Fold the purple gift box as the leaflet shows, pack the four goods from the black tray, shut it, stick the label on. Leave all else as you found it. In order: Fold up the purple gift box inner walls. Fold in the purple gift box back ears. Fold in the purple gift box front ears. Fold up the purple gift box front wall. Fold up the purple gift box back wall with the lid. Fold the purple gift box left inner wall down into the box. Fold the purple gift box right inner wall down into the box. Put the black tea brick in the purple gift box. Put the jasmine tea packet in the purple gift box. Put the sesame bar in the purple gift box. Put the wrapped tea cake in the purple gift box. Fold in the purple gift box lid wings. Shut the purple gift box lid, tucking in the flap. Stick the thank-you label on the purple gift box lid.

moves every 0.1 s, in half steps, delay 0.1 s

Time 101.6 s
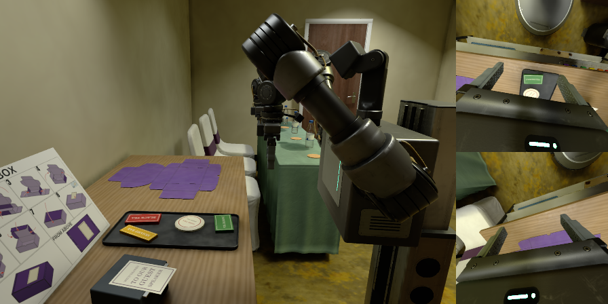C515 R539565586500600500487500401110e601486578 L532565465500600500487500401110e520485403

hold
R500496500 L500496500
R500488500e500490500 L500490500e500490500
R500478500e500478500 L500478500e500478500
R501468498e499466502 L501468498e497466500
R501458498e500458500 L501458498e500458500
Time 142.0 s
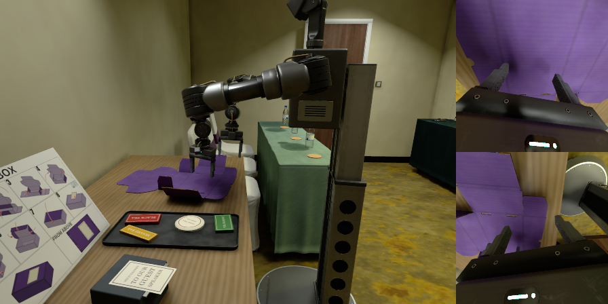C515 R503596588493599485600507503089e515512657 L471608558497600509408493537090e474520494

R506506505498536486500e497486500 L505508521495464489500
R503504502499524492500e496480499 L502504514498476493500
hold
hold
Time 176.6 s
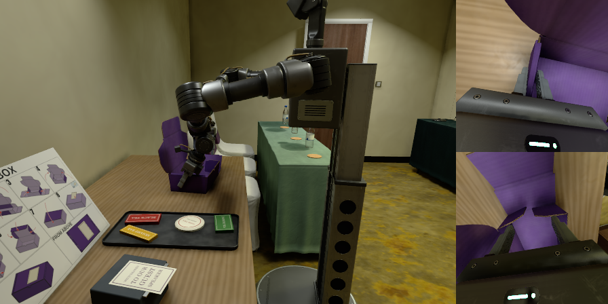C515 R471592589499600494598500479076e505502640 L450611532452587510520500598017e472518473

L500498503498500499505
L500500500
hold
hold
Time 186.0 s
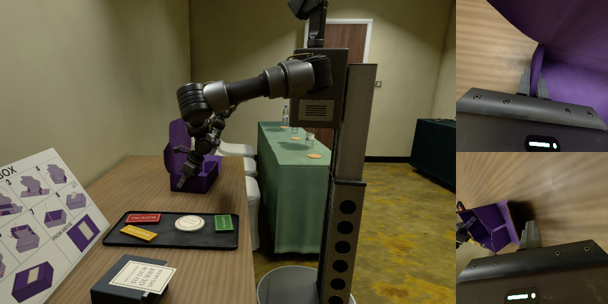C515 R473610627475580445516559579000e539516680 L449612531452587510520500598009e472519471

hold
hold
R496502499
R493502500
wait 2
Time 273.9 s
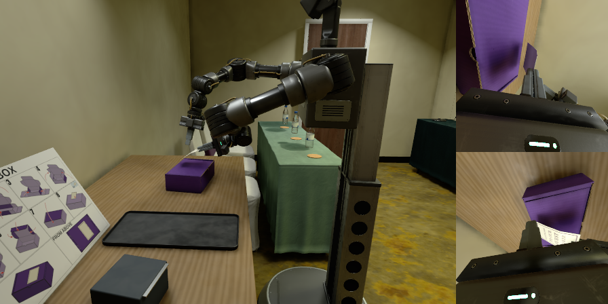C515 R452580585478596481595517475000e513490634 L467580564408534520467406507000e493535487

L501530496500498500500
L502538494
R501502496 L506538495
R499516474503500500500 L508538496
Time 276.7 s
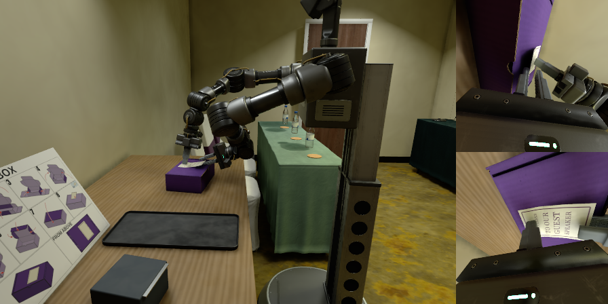C515 R450598566479597487596517477000e508503610 L469594562408534520467406507014e495535494

L529492491
L532490476498500496500
L526486462497500490500
L513482438496500485500
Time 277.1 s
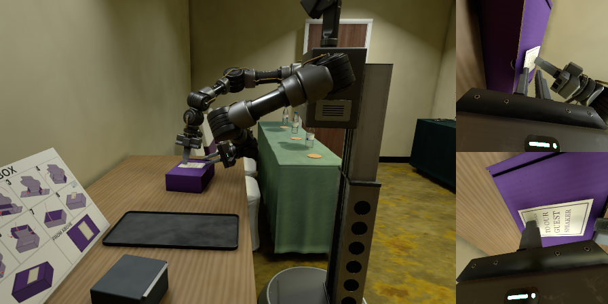C515 R450598566479597487596517477000e508503610 L474592559409536519465407508014e496538490

R501502498 L506478420495500479500e516540377
R510490497 L500476408496500475500
R522480494 L500474406495500474500
R539482491 L501472407495500474500
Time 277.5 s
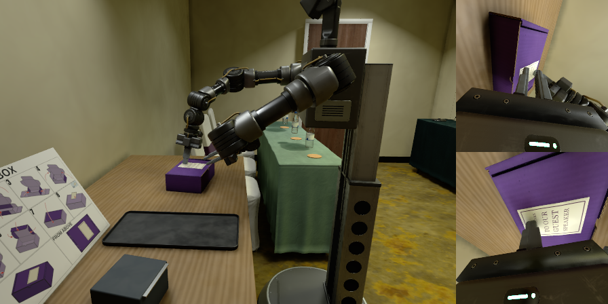C515 R451597566479597487596517477000e508503610 L475588544415550518451413511014e499546468

R549492491 L502472410495500476500
R540510492 L501482438498500486500
R524520495 L499490472
R511510498 L497496498500500500500
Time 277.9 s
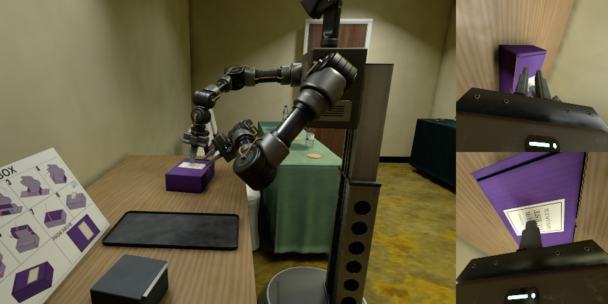C515 R459597564479597487596518477000e509501615 L476584528423562516440421513014e518563445

R507490500
R522480497
R539486491
R544498490
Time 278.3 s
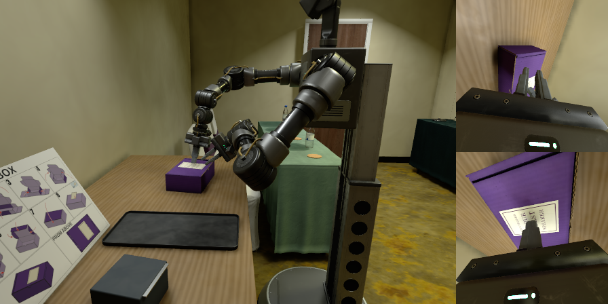C515 R462596563479597487596517477000e509501617 L475583529423562516440421513014e518563445

R538508493
R525518496
R511518498e500506497
R503496502
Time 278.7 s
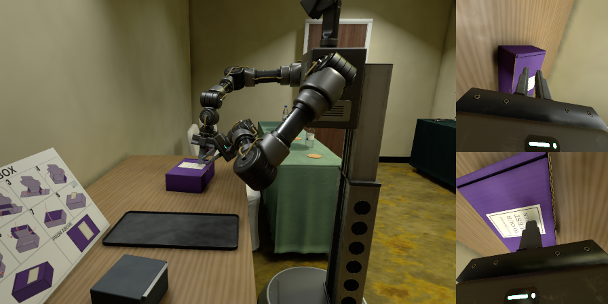C515 R468597562479597487596517477000e509501619 L475583529423561516440421513014e518563445

R504466505500500500540
R513442527500500500540
R522434548500500500540
R530432571500500500529
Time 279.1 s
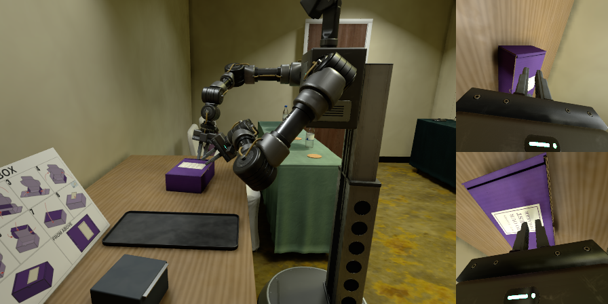C515 R470590565479597487596518477022e510497622 L475583528423561516440421513014e518563445

R534432579e530440584
R536430583
R535432580500500497500
R525452553
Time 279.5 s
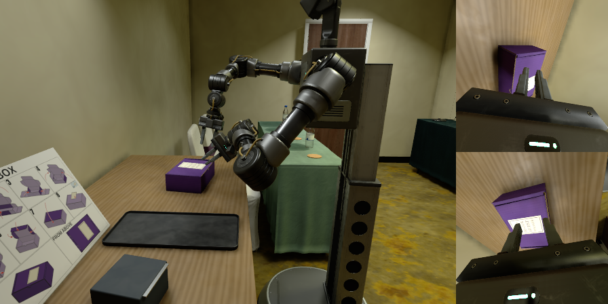C515 R476577580479597487596518476043e515486637 L475583529423562516440421513014e518563445

R513480527
R502498504
hold
hold
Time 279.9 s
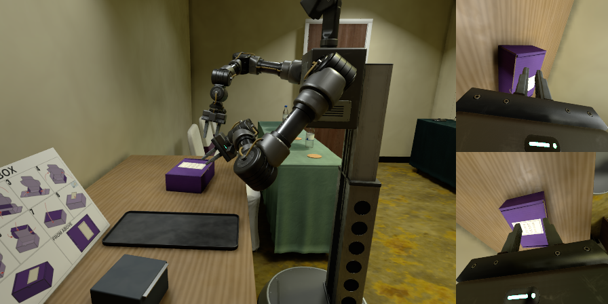C515 R479573585480597486596517476043e519482645 L475583529423562516440421513014e518563445

hold
hold
L502500501
hold
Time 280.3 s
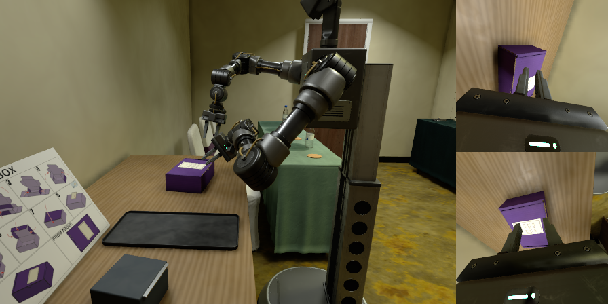C515 R479573585480597487596517476043e519482645 L475583529423561516440421513014e518563445

L500500500
hold
hold
L508476486500500500540
L516454472500500500540
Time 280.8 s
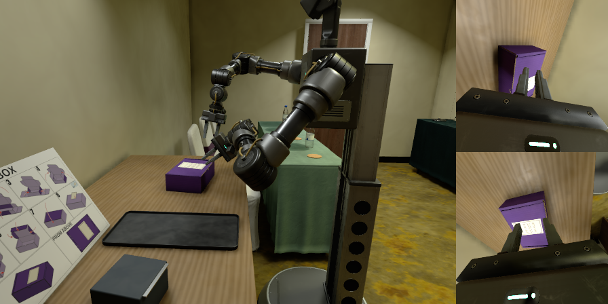C515 R479573585480597487596517476043e519482645 L475583529423561516440421513014e518563445

L521442461500500500540e546526482
L520440460500500500531e533516485
L517440460e525510486
L516444465
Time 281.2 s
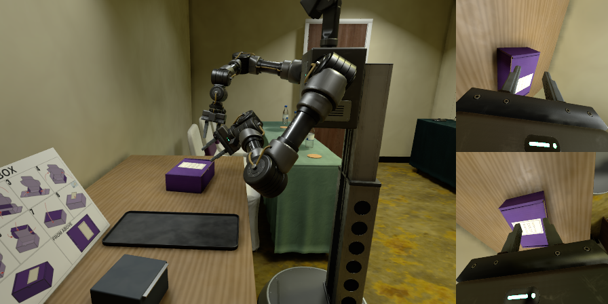C515 R479573585480597487596517476043e519482645 L479573522423562517440421513052e526568442

L509464477
L504484488
hold
hold
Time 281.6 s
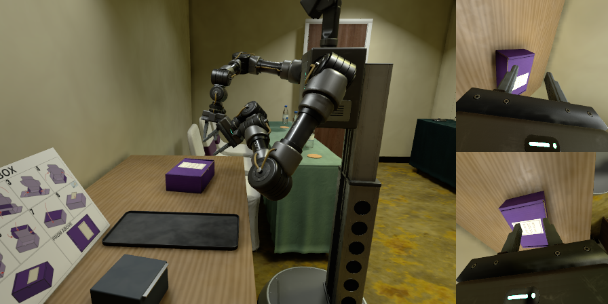C515 R479573585480597487596517476043e519482645 L481566518423562517440421513055e529570441

hold
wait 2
L498500499
hold
hold
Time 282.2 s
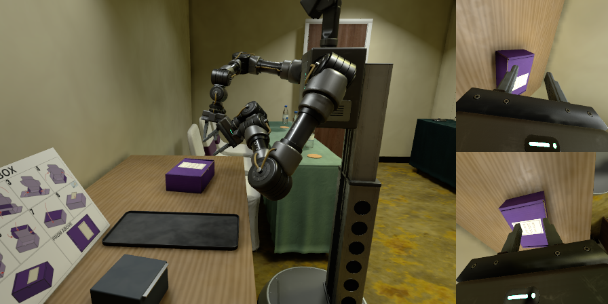C515 R479573585480597487596517476043e519482645 L481566517423562516440421513055e528569440

hold
hold
hold
hold
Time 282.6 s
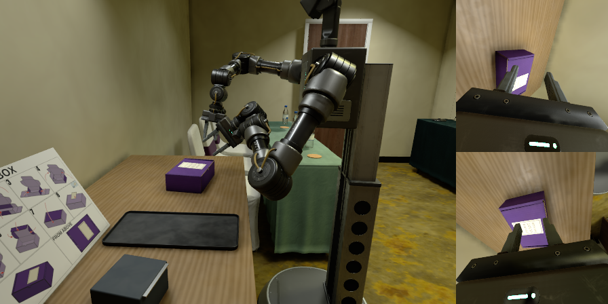C515 R479573585480597487596517476043e519482645 L481566517423562516440421513055e529569440

hold
hold
hold
hold
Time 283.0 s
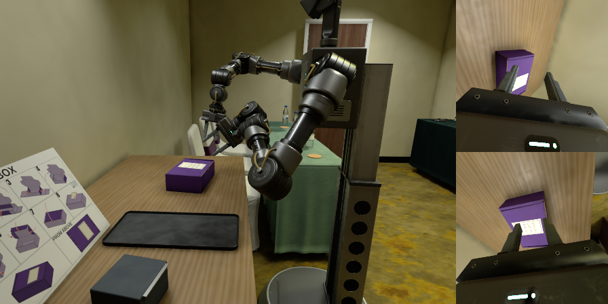C515 R479573585480597487596517476043e519482645 L481566517423562516440421513055e529569440

done
